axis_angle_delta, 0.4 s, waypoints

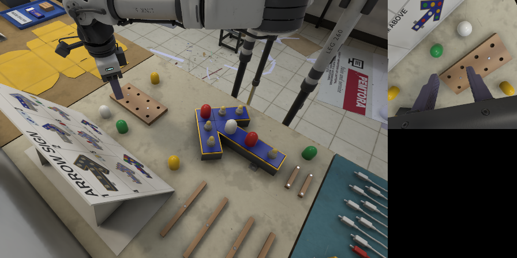R 764 -238 137, -1 0 -100, -43 -90 0, 47. Base. Camera 977 205 548, -48 -36 -80, -64 77 4

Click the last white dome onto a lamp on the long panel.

position: 3.4 -6.2 -4.9; rotation: 0.01 -0.20 -0.98 3.3
